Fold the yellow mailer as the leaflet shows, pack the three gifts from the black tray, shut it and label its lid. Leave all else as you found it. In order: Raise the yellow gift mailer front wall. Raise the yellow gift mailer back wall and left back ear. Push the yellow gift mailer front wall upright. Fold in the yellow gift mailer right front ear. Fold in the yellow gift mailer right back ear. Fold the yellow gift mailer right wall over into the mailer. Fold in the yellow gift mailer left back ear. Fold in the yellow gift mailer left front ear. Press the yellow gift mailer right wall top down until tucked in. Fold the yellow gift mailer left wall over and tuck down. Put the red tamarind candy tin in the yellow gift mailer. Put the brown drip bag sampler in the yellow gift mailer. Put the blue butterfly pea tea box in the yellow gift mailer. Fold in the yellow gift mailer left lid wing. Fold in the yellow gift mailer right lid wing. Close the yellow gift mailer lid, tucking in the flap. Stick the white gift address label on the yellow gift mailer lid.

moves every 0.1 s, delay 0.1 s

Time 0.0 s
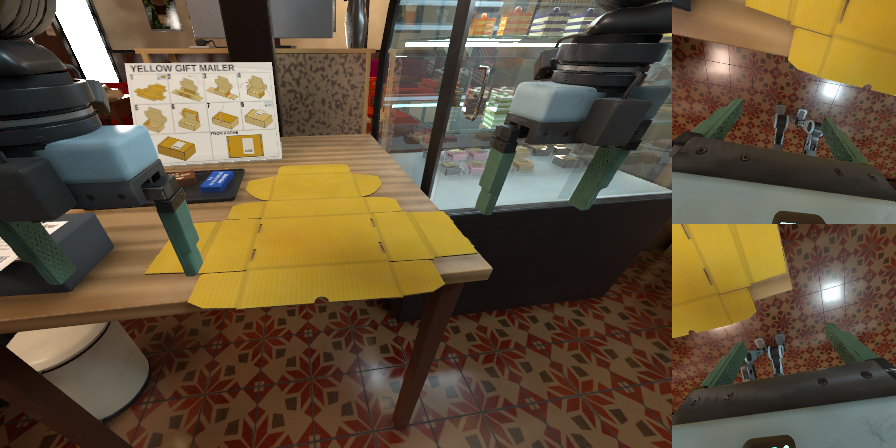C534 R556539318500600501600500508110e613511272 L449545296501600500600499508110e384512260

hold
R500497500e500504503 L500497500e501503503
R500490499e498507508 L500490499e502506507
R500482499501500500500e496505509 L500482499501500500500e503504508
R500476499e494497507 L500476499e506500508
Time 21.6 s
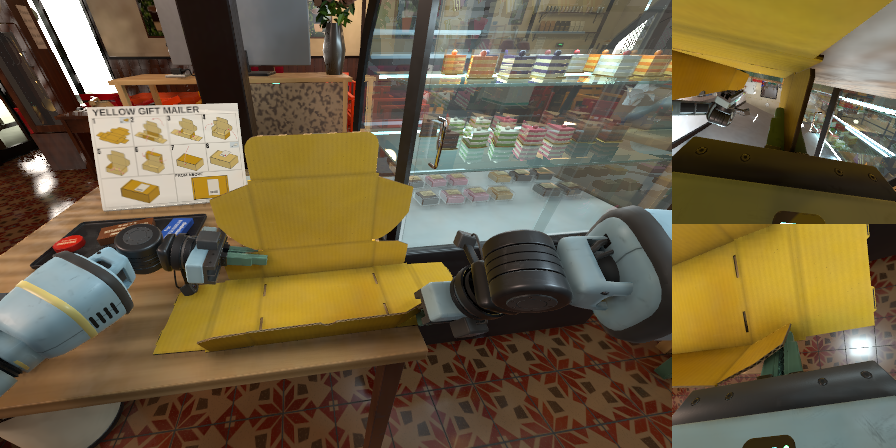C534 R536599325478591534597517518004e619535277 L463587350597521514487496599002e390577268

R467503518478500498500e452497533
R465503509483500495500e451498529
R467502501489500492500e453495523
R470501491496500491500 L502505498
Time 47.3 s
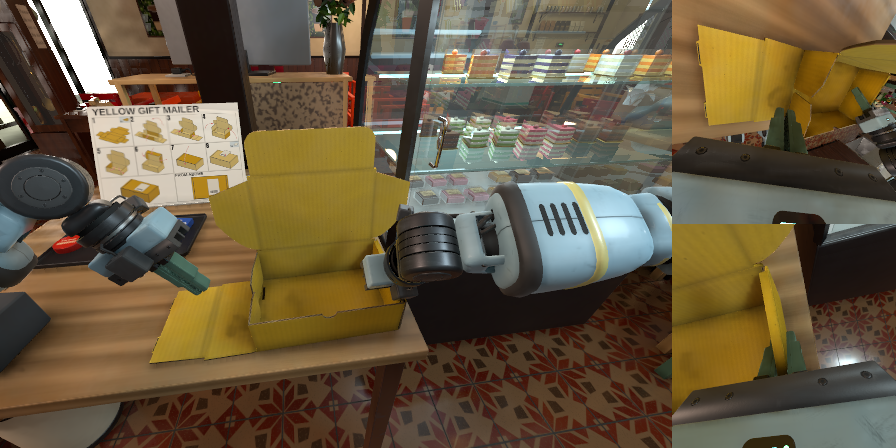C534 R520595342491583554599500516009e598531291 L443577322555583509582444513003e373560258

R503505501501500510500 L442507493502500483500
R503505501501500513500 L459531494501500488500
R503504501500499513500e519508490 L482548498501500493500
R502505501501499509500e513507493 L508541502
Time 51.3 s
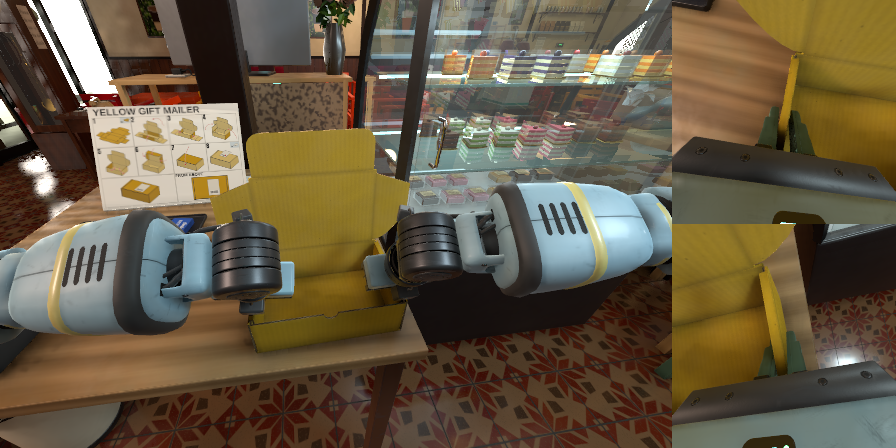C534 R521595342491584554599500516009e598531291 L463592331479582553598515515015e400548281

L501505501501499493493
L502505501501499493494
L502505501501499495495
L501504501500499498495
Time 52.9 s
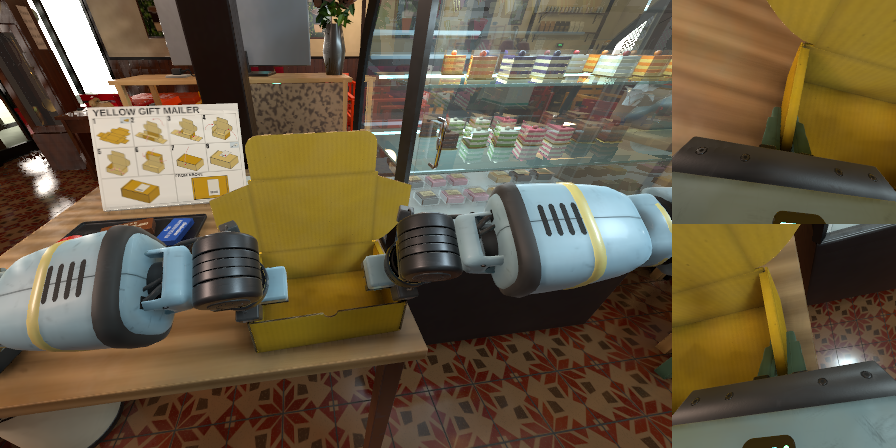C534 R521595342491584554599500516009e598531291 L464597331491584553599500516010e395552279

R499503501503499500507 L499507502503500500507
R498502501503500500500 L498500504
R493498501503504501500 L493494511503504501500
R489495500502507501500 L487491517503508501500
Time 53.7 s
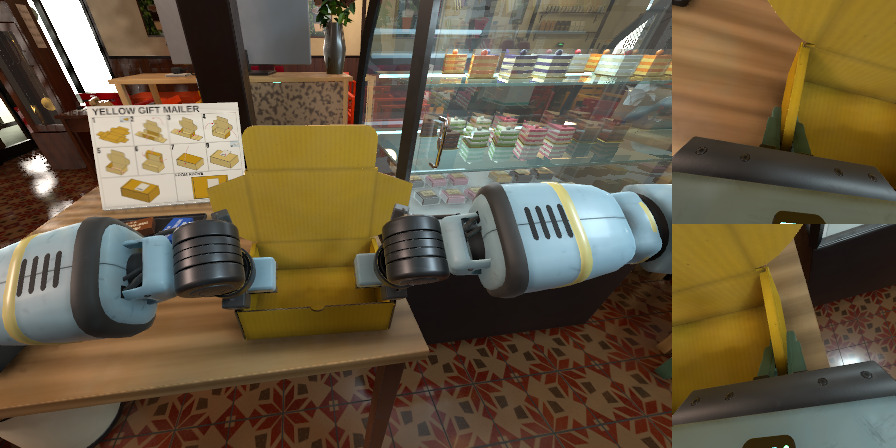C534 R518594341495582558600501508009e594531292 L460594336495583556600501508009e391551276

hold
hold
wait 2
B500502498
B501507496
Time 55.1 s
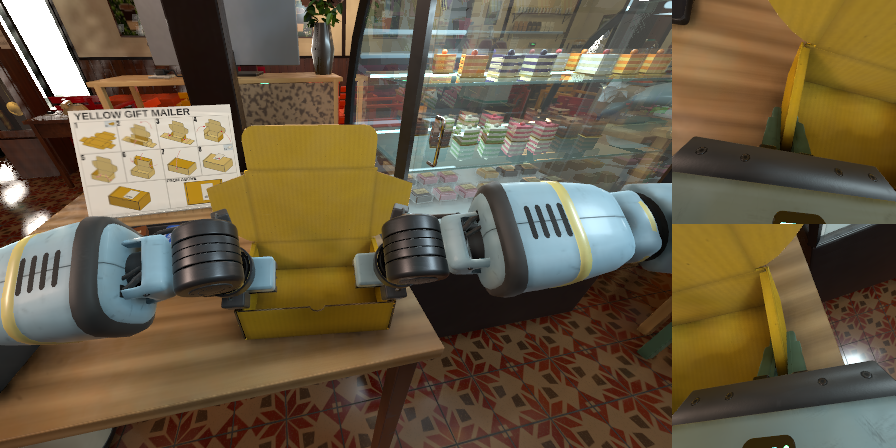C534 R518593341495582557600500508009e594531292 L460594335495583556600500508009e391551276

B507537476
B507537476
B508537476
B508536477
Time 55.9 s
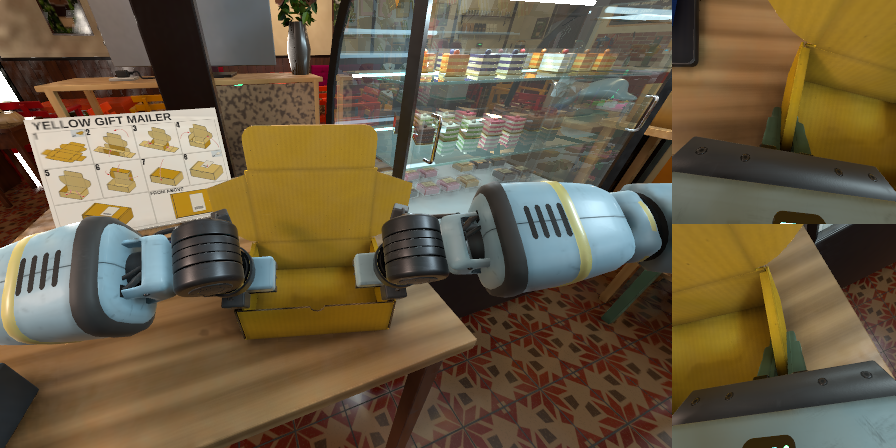C534 R518593341495582557600500508009e594531292 L460594336495583556600500508009e391551276

B505525484
B504521486
B503517489
B502512492
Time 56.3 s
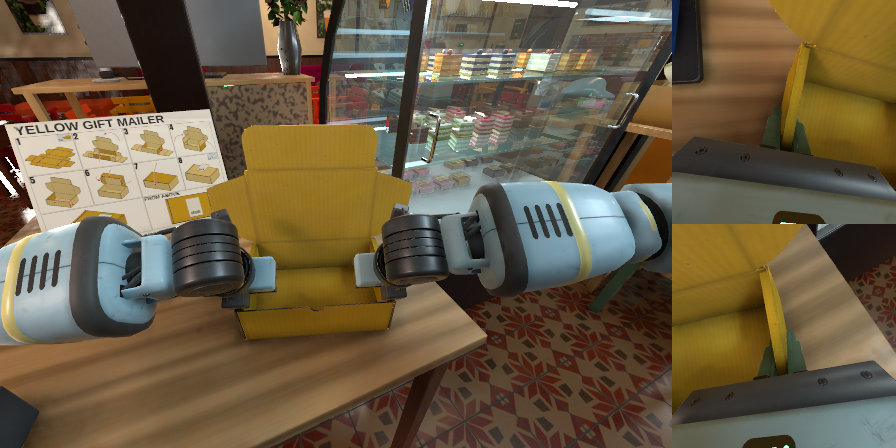C534 R518594341495582557600500508009e594531292 L460594335495583556600500508009e391551276

B502507495
hold
hold
hold
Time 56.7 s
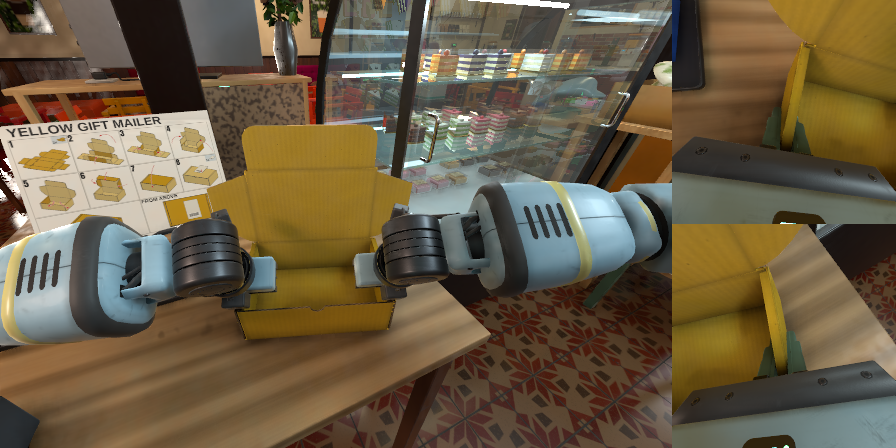C534 R518594341495582557600500508009e594531292 L460594335495583556600500508009e391551276

hold
hold
R500504500500500500500 L500504500500500500500
R500507500500500500523 L500507500500500500523
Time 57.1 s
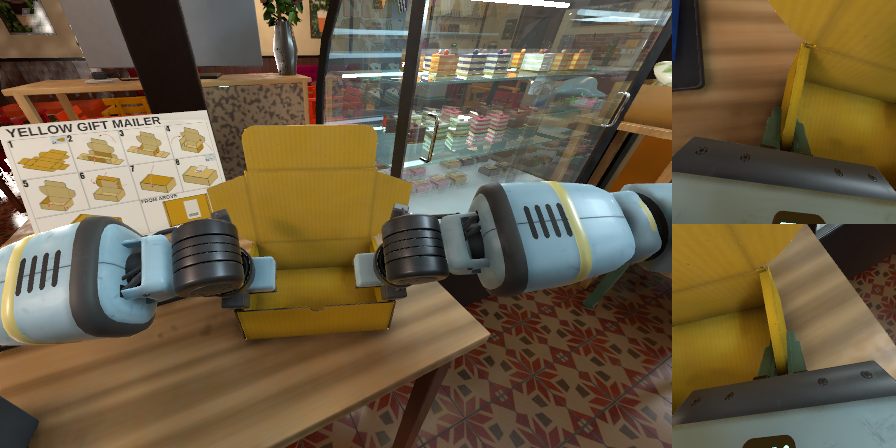C534 R518594341495582557600500508009e594531292 L460594336495583556600500508009e391551276

R500506500 L500506500
hold
hold
R500499499 L500497499
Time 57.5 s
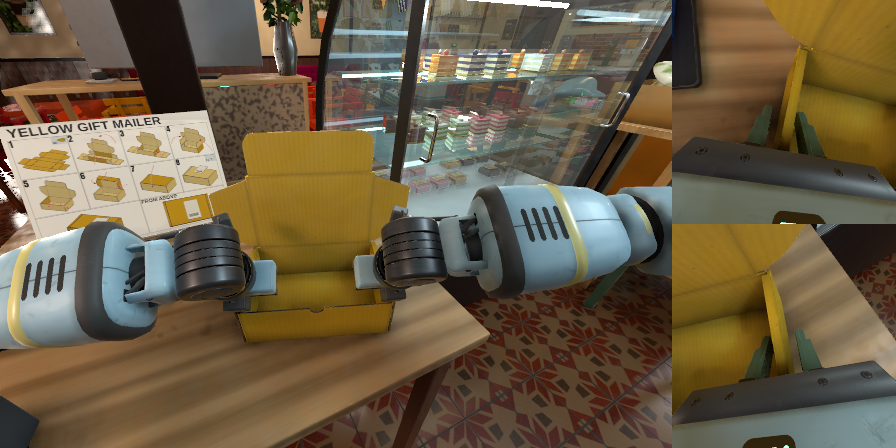C534 R518595341495582557600500508032e594532293 L460596336495583556600500508032e391552276

R501479493 L501475493
R502455487501499500500e507475491 L499451486
R505441488501495500500e516469485 L489444484499504501500
R508443492501488500500e523475481 L475453487497508501509
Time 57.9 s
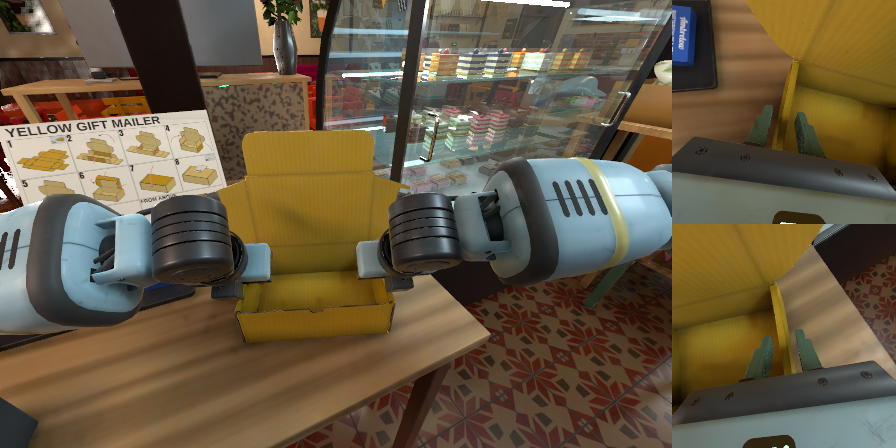C534 R518582338494582557600500510032e595527291 L459582331496583556600500507032e390547275

R512454500501479501500 L458475493495512502500
R516464505500471501500 L444495496494516502515
R518471509500468501500 L437505497494518502500e457504454
R517476510501467501500 L437506497494519503506e464501455
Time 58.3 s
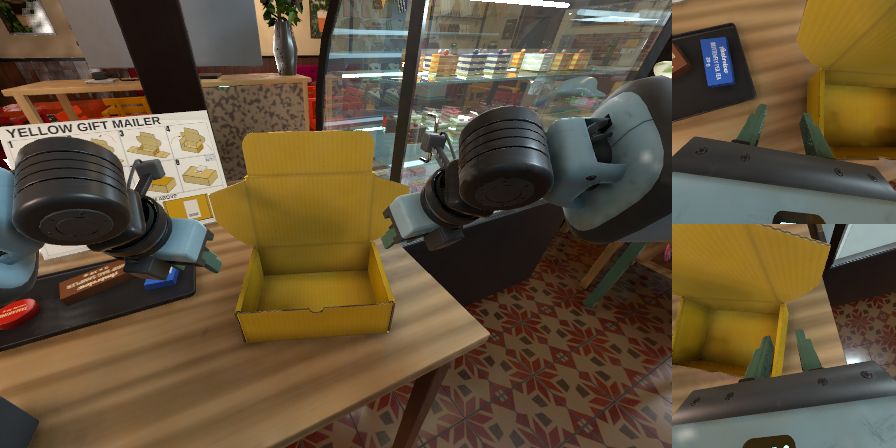C534 R524563338474582552590501543032e608521282 L440573329504587550599503487047e376542264

R515482512501468500500 L439507497494519503500
R513486515501468500500e508519499 L440507498494518503506
R509490517501468500500e498522508 L439507498494518503500
R507493520501467501500e490517513 L438506498494518503507
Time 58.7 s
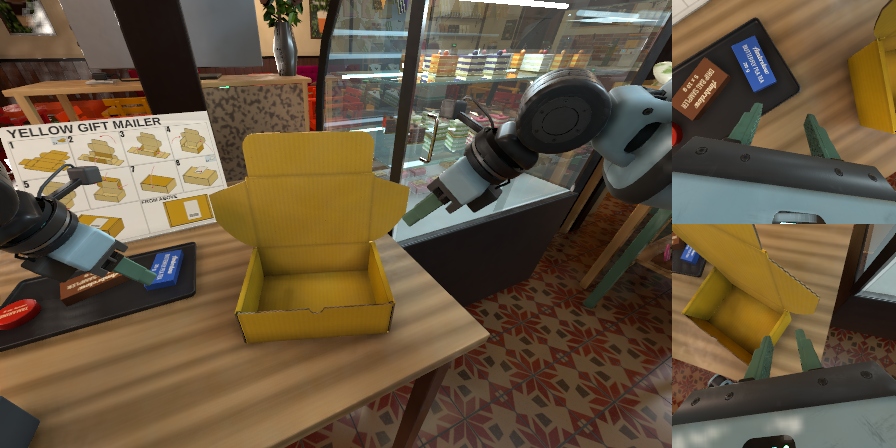C534 R530556343453581535561501579032e616526277 L413576328512591540592505461059e363543246

R505496522501466501500e480511519 L436506497494519502500
R504500524501467500500e471509524 L437507496494519502506
R502502524501471500500e466504524 L442507497495517503500
R502502522501474500500 L449505498496515503500
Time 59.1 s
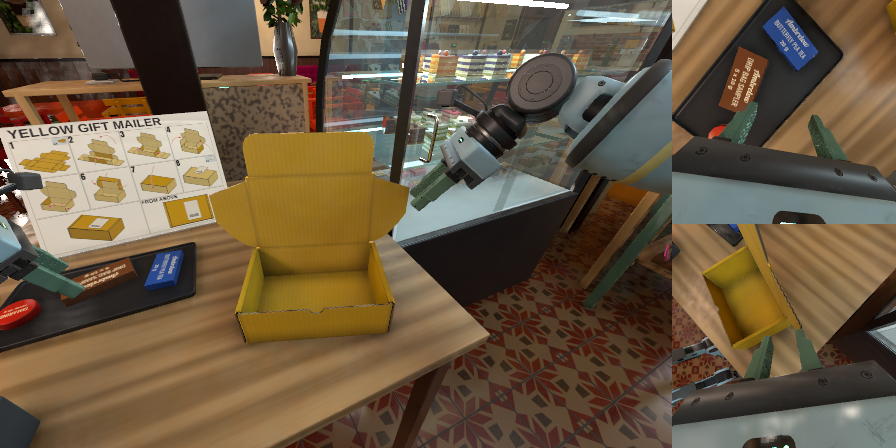C534 R533555353441580509516501599032e608533285 L386579326519594527578503437072e359544238

R503500518502478500500 L451503498496514503506
R502500510501488500500 L445505497495516503500
L447506497495516503500
L469503498497509502500
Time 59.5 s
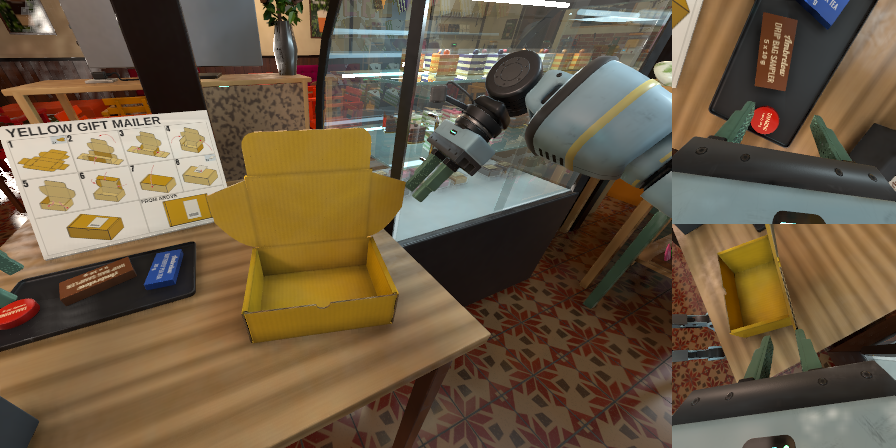C534 R533555358440580494491501600032e594532292 L363581325521596516562500421078e361544240

L491500500499503501500
hold
hold
hold
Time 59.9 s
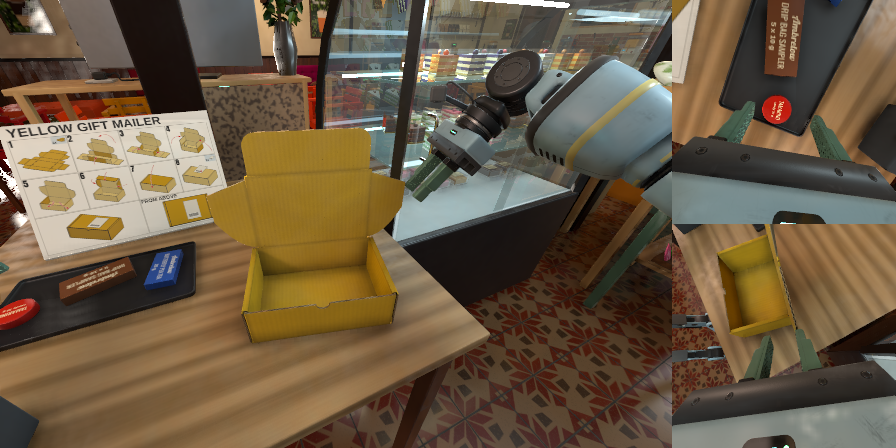C534 R533555358440580495491500600032e594532292 L358581325520597514557500418078e362544243

hold
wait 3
L493517499500496500500e498503494
L487533498500493500500e496506493
L489537498500495500500e497510494
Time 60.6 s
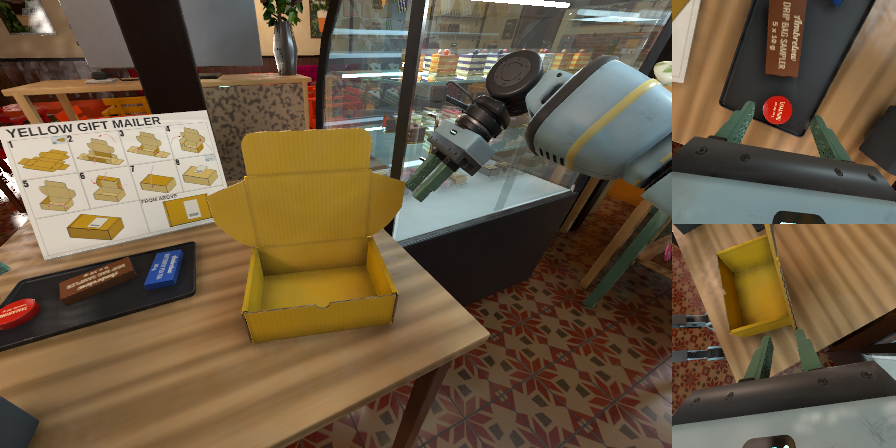C534 R533555358440580495492500600032e594532292 L357584325520597514559500419078e361545243

L495532499
L500522500
L501513500500500500497
L500505500
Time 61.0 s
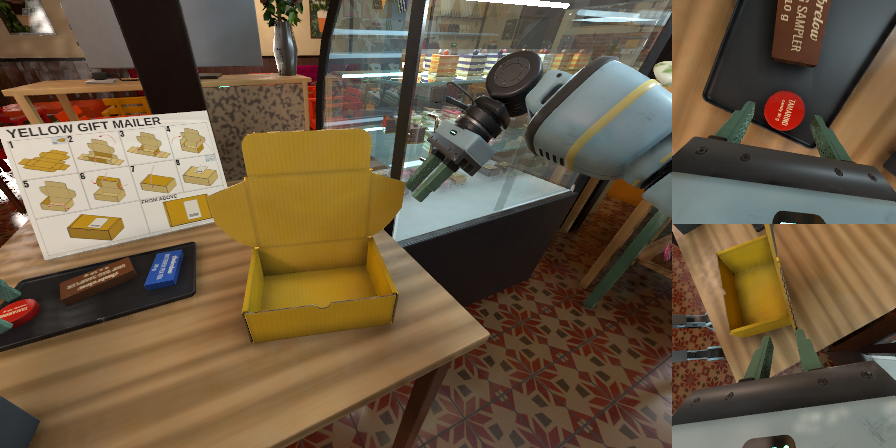C534 R533555358440580495492500600032e594532292 L354598324519597515563500422078e361549241

L500501500500500500497
L500500500
L500500500500500500497
hold
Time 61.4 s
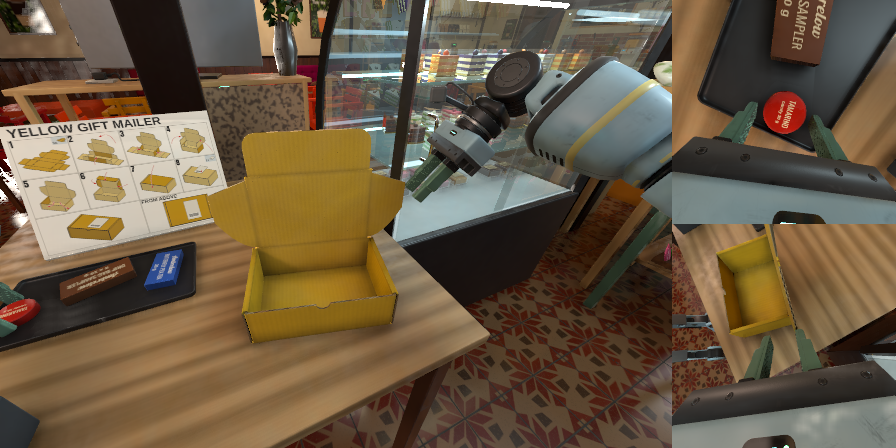C534 R533555358440580495492500600032e594532292 L354599324519597515563500422072e361549241

L500500500500500500497
hold
L500500500500500500497
hold
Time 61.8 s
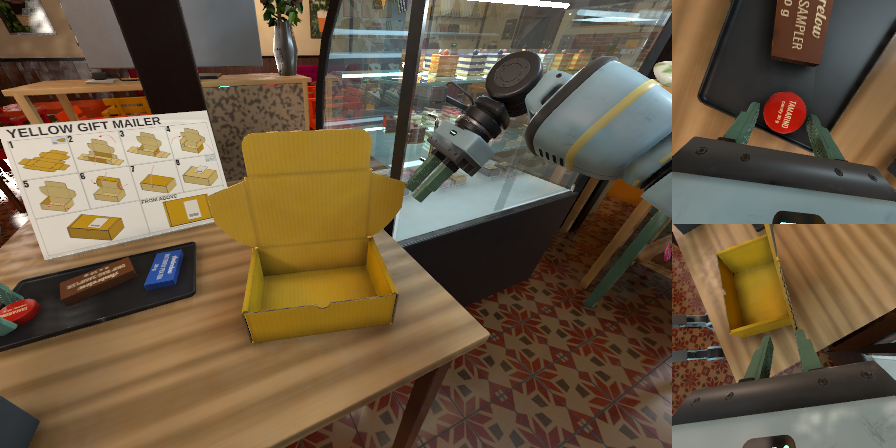C534 R533555358440580495492500600032e594532292 L354599324519597515563500422066e361549241

L500500500500500500497
hold
L500500500500500500497
hold
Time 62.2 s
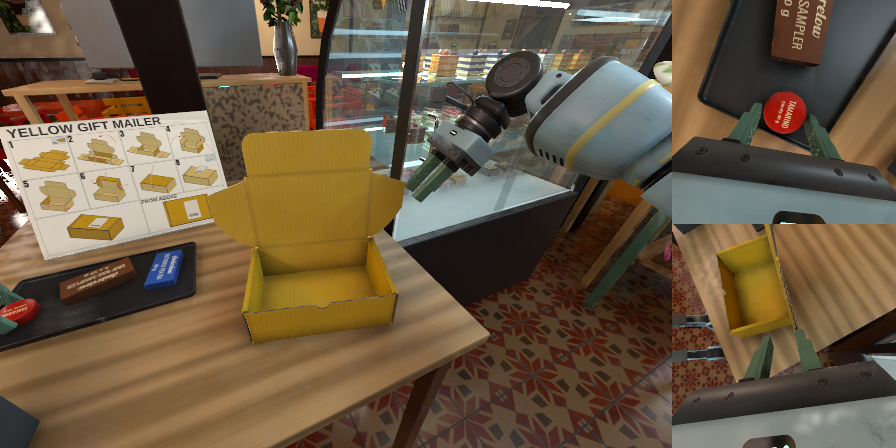C534 R533555358440580495491500600032e594532292 L354599324519597515563500422060e361549241

L500500500500500500497
hold
L500500500500500500497
hold
L500498500
L500490500
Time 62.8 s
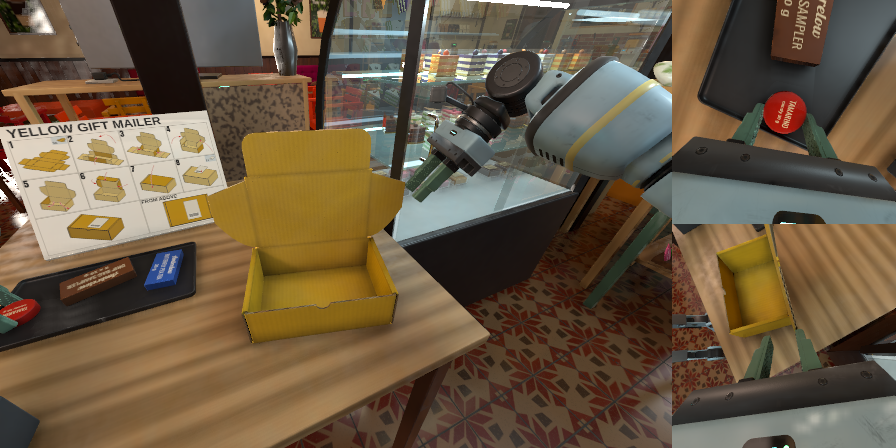C534 R533555358440580495492500600032e594532292 L354599324519597515563500422054e361549241

L501477500
L508461501500498500500
L517453501500496500500
L535463501500492501500
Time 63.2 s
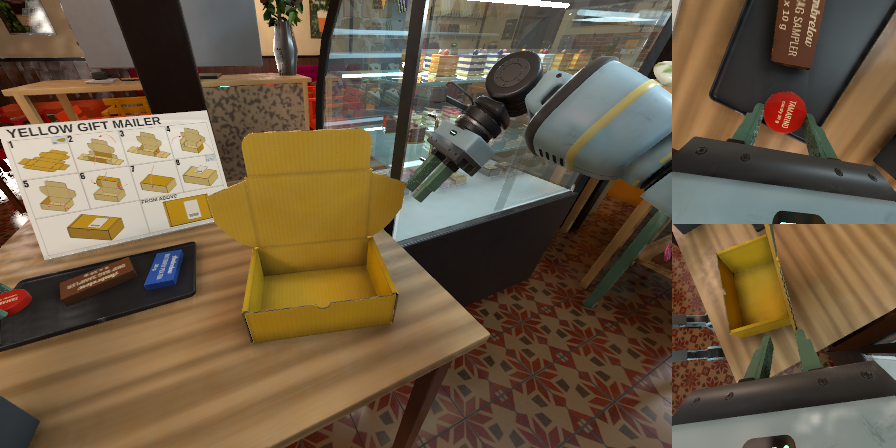C534 R533555358440580495491500600032e594532292 L355590324519597515564500423054e361547241

L552479502500487501500e498493496
L561490503500485500500e500496500
L562494503500484500500e502497504
L562495502500484500500e505497511
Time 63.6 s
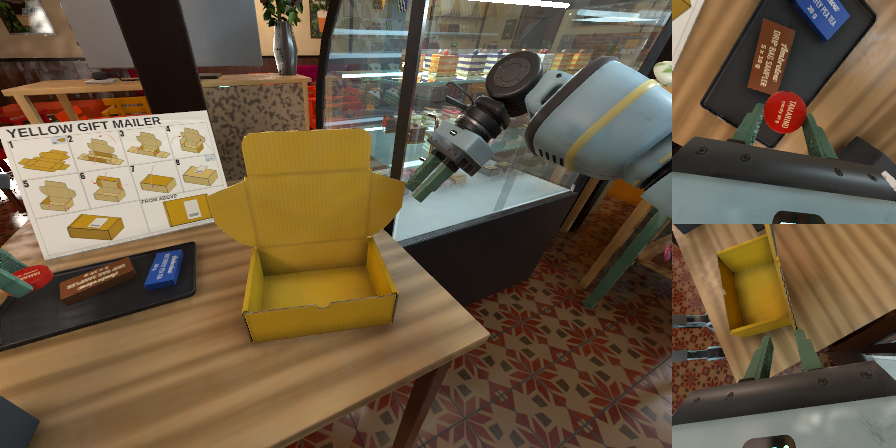C534 R533555358440580495491500600032e594532292 L375578325515597519576501435054e361544241

R500501500 L563495502500484499500e508497516
L563494502500484499500e512495522
L562494502500484500500
L562495503500484500500
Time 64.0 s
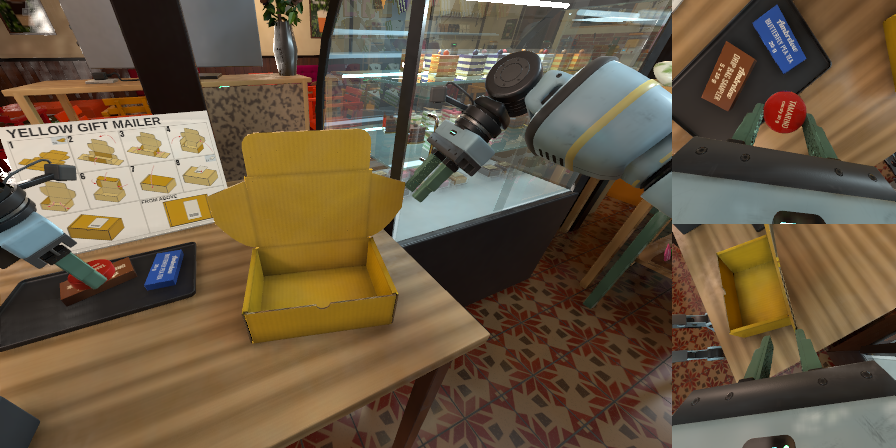C534 R533555358440580495491500600032e594532292 L402576326511597522589500454054e364542247

L562495503500484499500
L562494503500484499500e528492535
L561494503500485500500e532490535
L561496506500486500500e538490536
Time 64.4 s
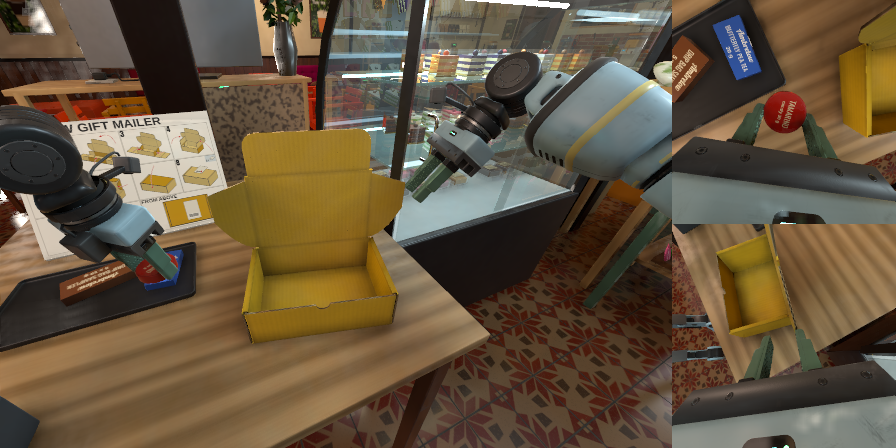C534 R533555358440580495491500600032e594532292 L429573327506597524597500476054e374539261

L562498510500487499500e544491536
L561502514500488500500e549495535
L560503518500489500500e553496532
L560503519500490500500e555496527
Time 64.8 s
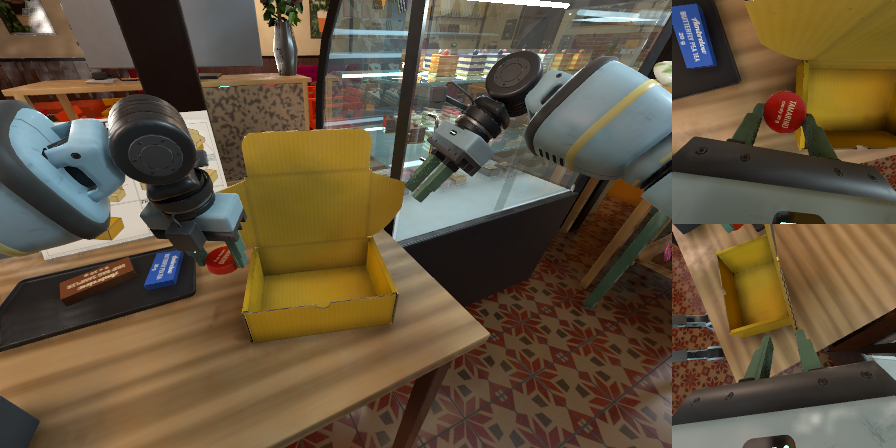C534 R533555358440580495492500600032e594532292 L456573331501597524600500496054e393536276

L560503519501491499500e558496523
L560502519501491499500e561494518
L555503518501491500500
L535502512
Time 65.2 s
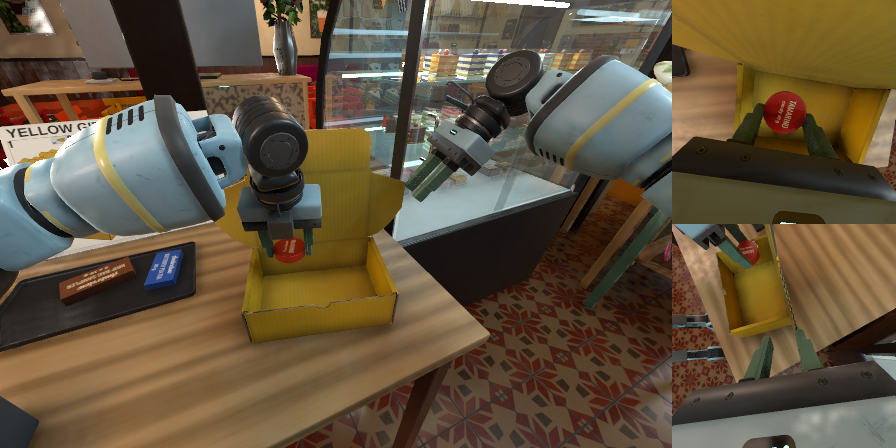C534 R533555358440580495492500600032e594532292 L482574339498597523599500510054e418534286

L511500504500498500500
L498499501
hold
L500500501501501499500
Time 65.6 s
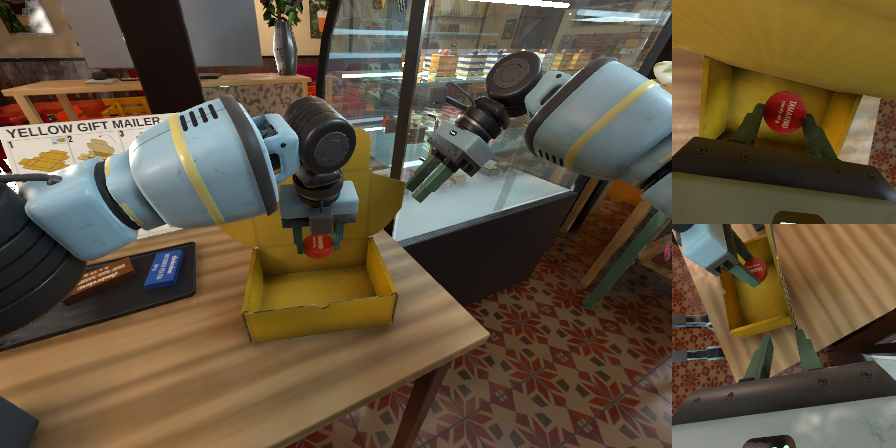C534 R533555358440580495492500600032e595532292 L490575342496597523599501516054e429533288

hold
L499512502500500500500
L499533506
L499547508
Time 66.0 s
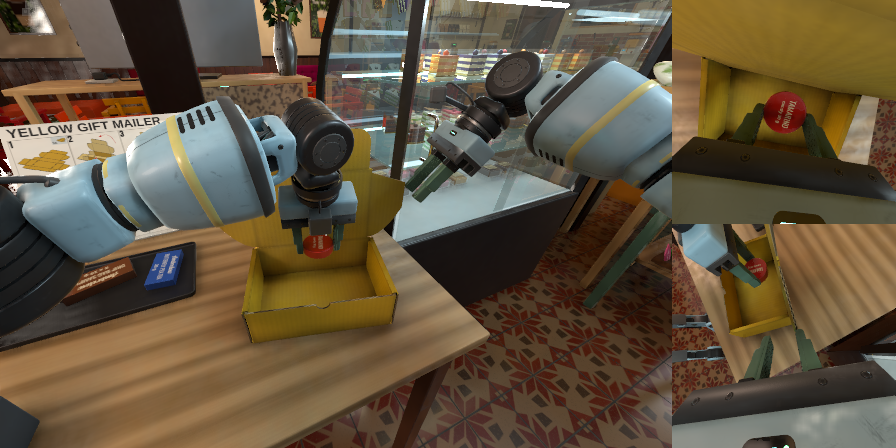C534 R533555358440580495491500600032e594532292 L490576342496597524599500515054e428535288

L499548507
L499538504e500517501
L500526501
L500514500500500500508
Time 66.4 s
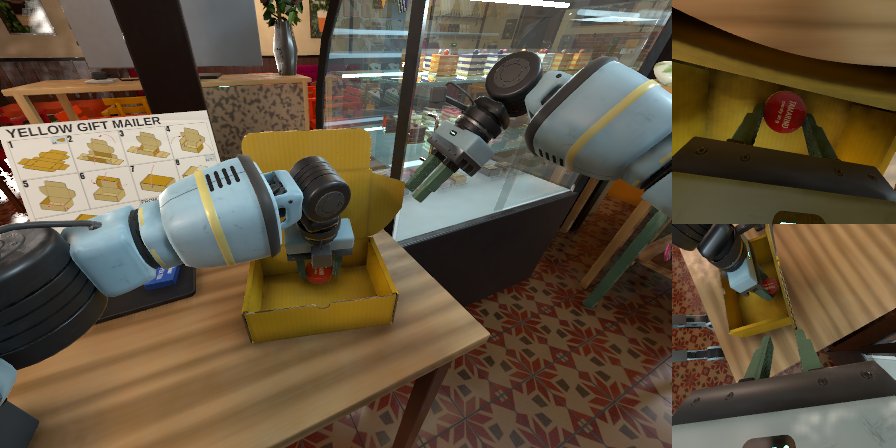C534 R533555358440580495492500600032e594532292 L490596345496597524599500515054e428545289

hold
hold
hold
L500492500
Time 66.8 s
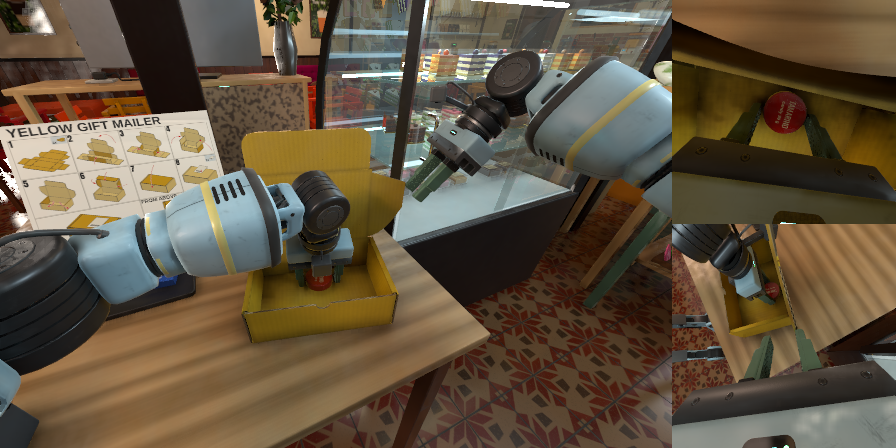C534 R533555358440580495492500600032e594532292 L490599345496597524599500515062e428546289

L500478500
L499461500
L499447499
L488446495500502500504e489471496
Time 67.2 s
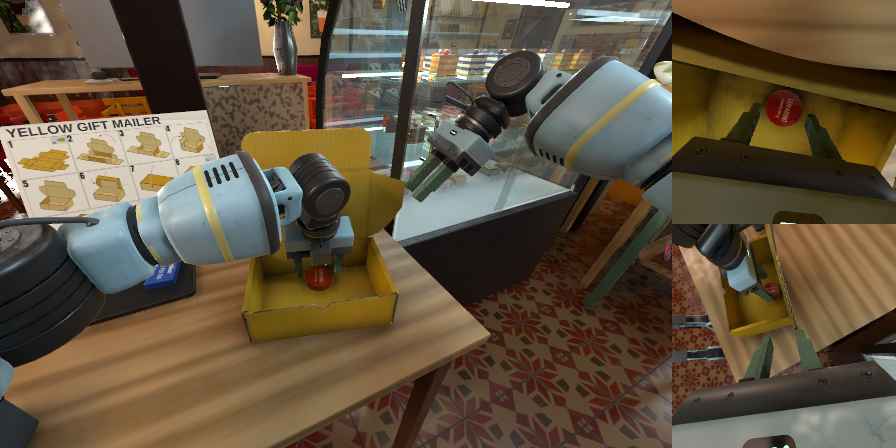C534 R533555358440580495492500600032e594532292 L490590345496597524599500515062e428542289

L470458488500506500500e468477493
L452474482500509500508e448489488
L444490479500511500500e438500482
L441499478500511500504e437504477
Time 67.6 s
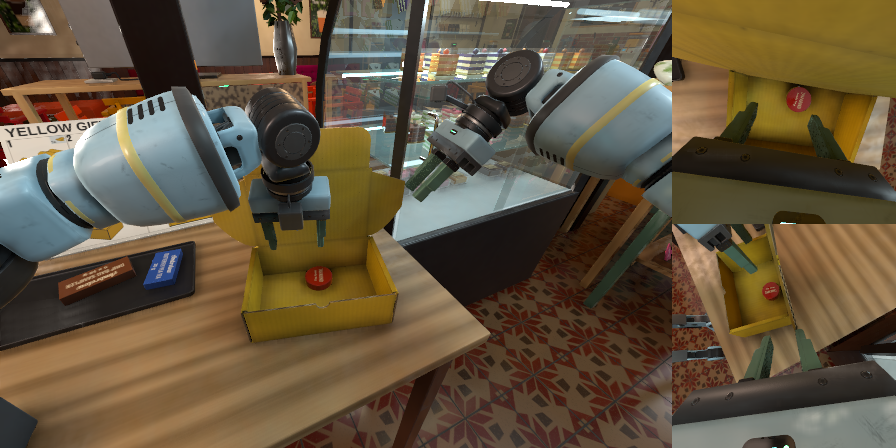C534 R533555358440580495491500600032e594532292 L478572340498597524600500507071e416533286

L440503477499511500500
L439503480499512500503
L438504485499513500500
L437506493499515500500e456510466
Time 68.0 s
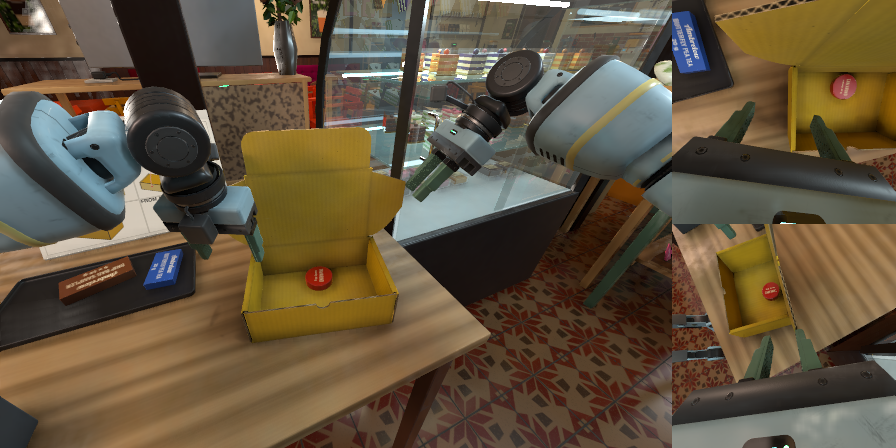C534 R533555358440580495491500600032e594532292 L453571331503597525600500490078e390535274

L438508502499516500500e465506468
L438508508500516500500
L438508510500516500500
L438510511499517500500
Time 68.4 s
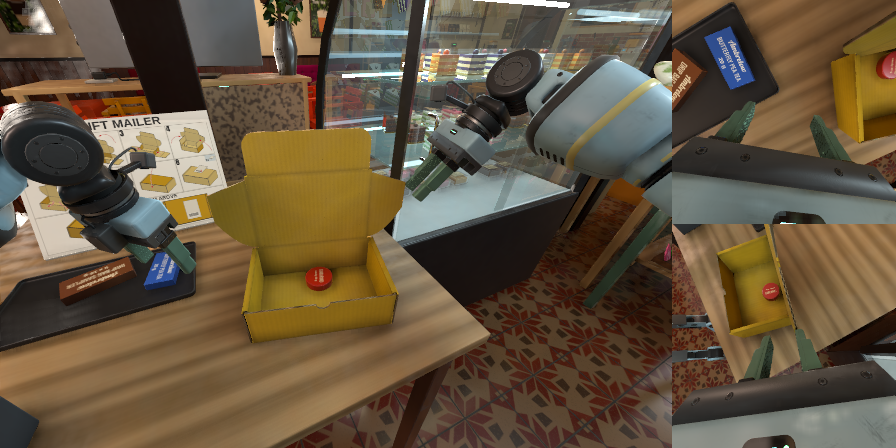C534 R533555358440580495492500600032e594532292 L426574331508597523595500468078e374540261

L439508512500517500500
L439508512500517501500
L439508512500517501500e497501496
L441508511500517500500e500499499
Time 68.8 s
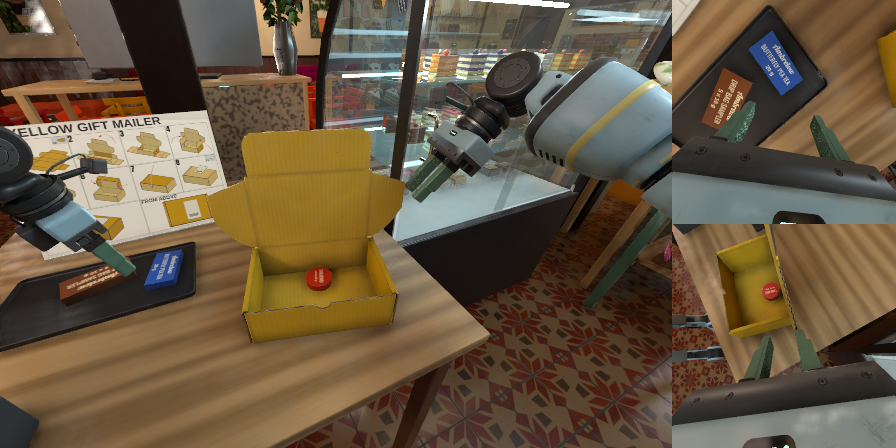C534 R533555358440580495492500600032e594532292 L399578336514597520584499446078e368543254

L445507510501516500500
L457506508501512500500
L476503505500507501500
L490501503500503501500
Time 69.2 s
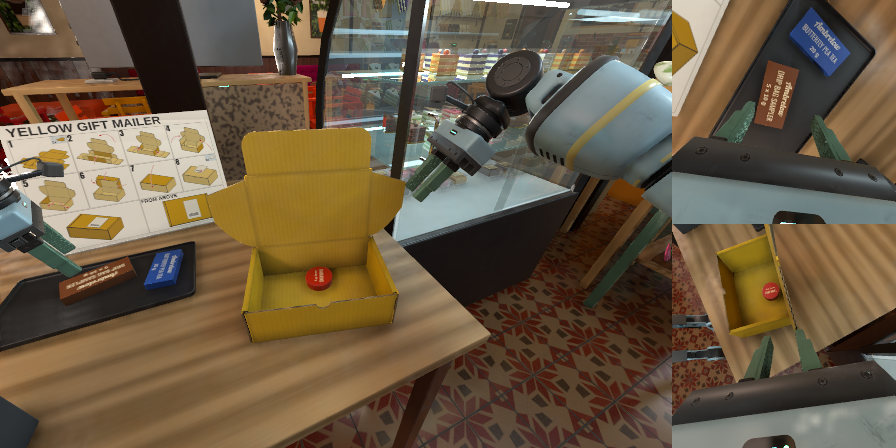C534 R533555358440580495492500600032e595532292 L376581340518597517570499429078e370543256

hold
hold
hold
hold
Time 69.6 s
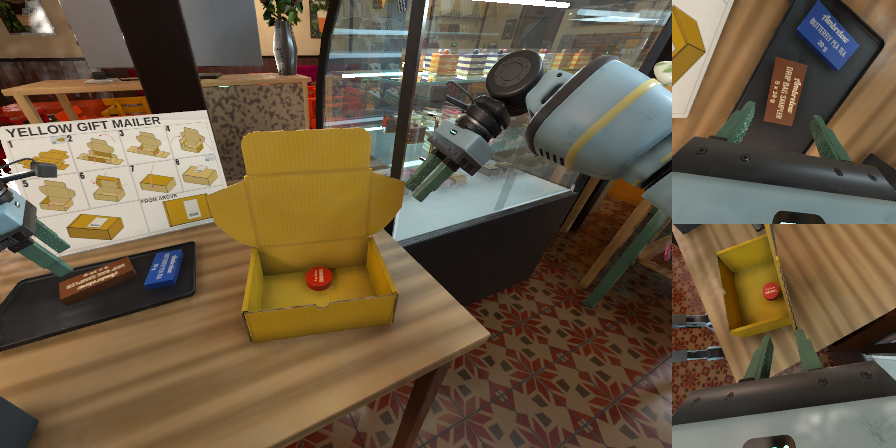C534 R533555358440580495492500600032e594532292 L373581341518597516568500427078e370543257

L501517501
L501533501500501500500
L500537501
L499532500
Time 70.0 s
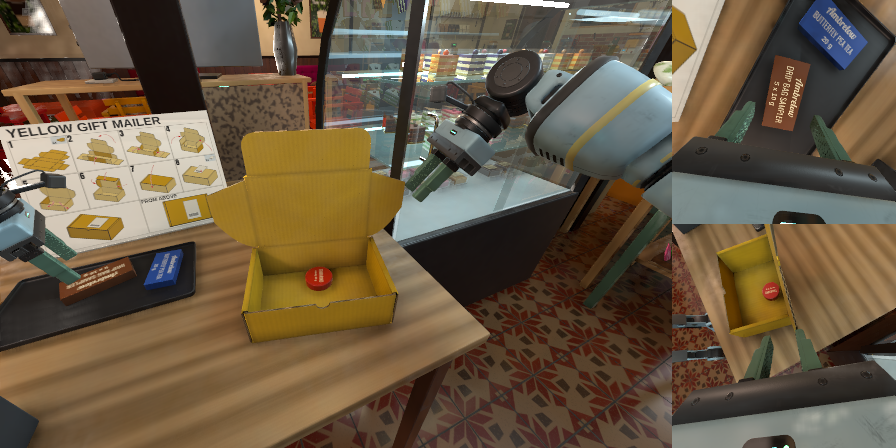C534 R533555358440580495491500600032e594532292 L373588341518597516568500426078e370546257

L499523500
L500513500500500500497
L500505500
L500502500500500500497
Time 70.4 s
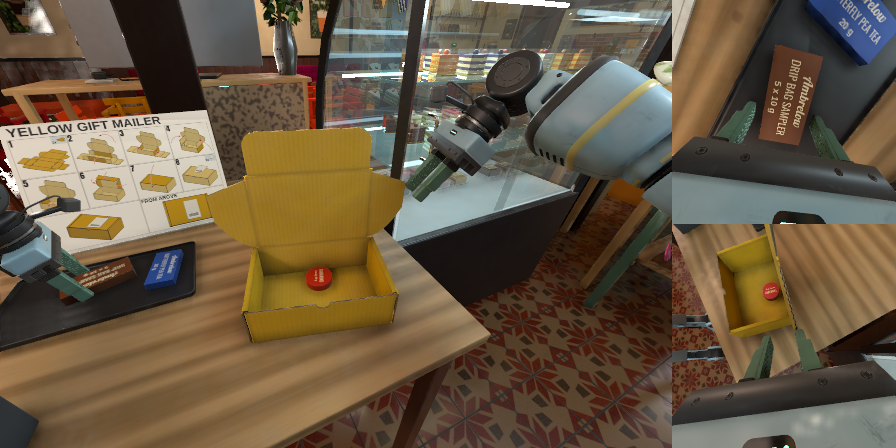C534 R533555358440580495492500600032e594532292 L373598342518597516567500426075e370550256

hold
L500499500500500500497
hold
L500500500500500500497
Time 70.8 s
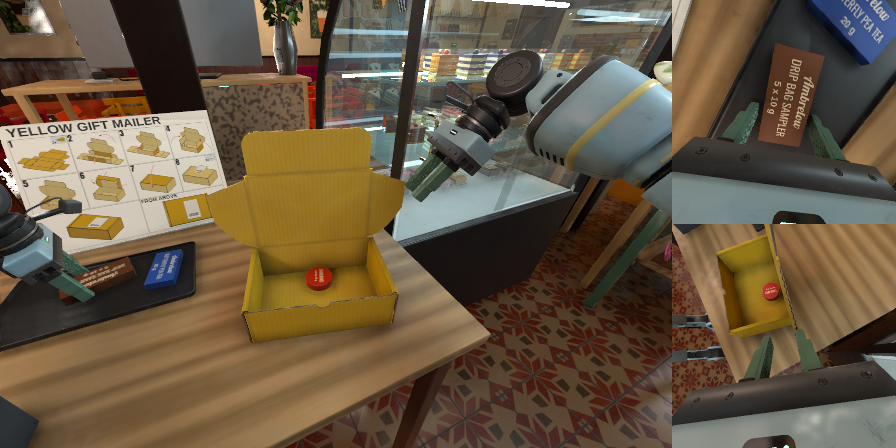C534 R533555358440580495492500600032e594532292 L373599342518597516567500426069e370551256

hold
L500500500500500500497
hold
L500500500500500500497
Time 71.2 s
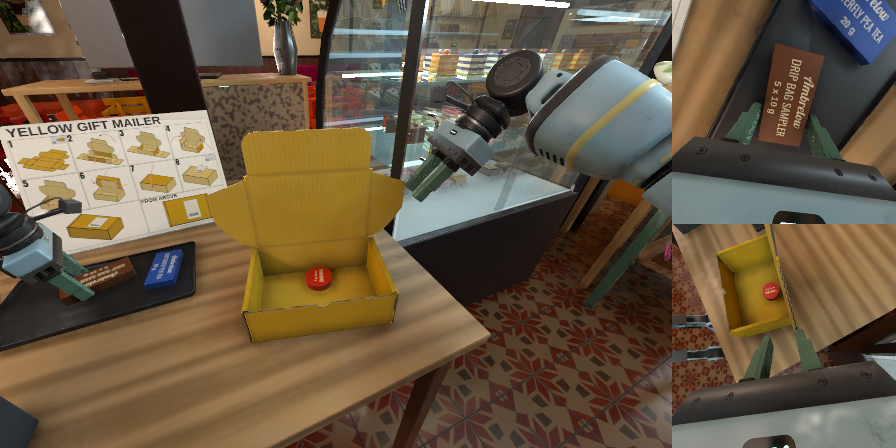C534 R533555358440580495492500600032e594532292 L373599342518597516567500426063e370551256

hold
L500500500500500500497
hold
L500500500500500500497
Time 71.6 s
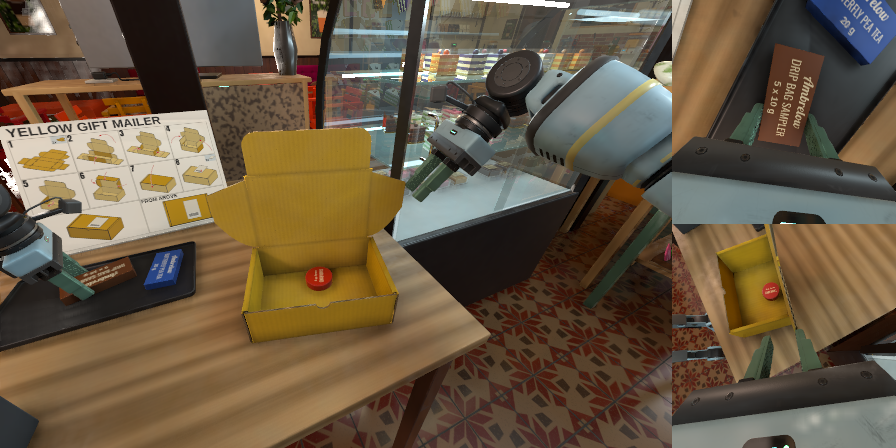C534 R533555358440580495492500600032e594532292 L373599342518597516567500426057e370551256

hold
L500498500e499494498
L500489500e500492501
L502477499500499500500e499490499
L509461498500498500500
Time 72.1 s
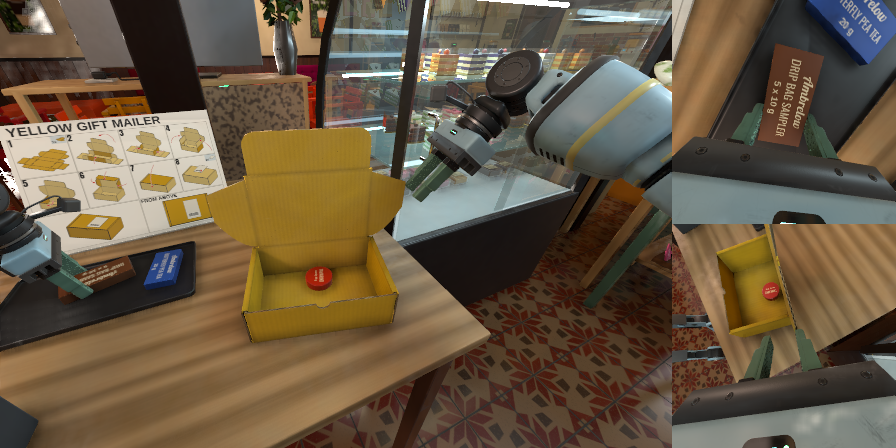C534 R533555358440580495492500600032e594532292 L373597342518597516567500426055e370549256

L519451496500495500500
L539460493500491500500
L556478489500486501500
L564489488500484501500e499496498
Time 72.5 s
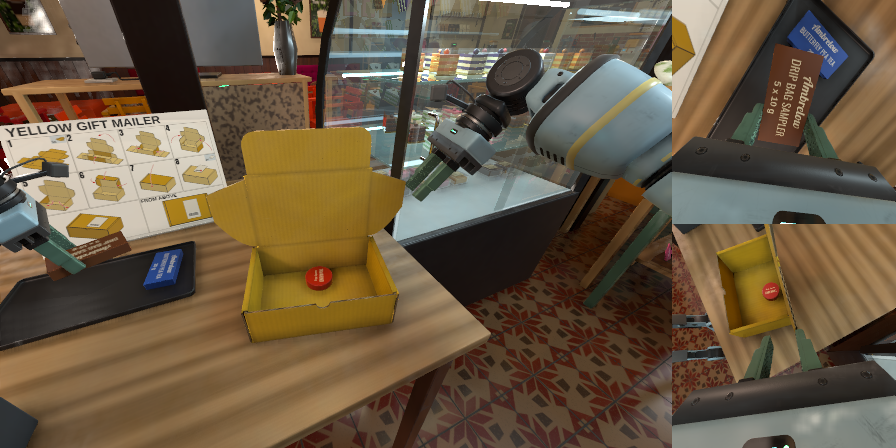C534 R533554358440580495491500600032e594532292 L382580340517597518573500432055e369543255

L566492488500484500500e503494504
L567493487500484499500e507494509
L566494487500484499500e513496517
L567491488500484500500e517493520
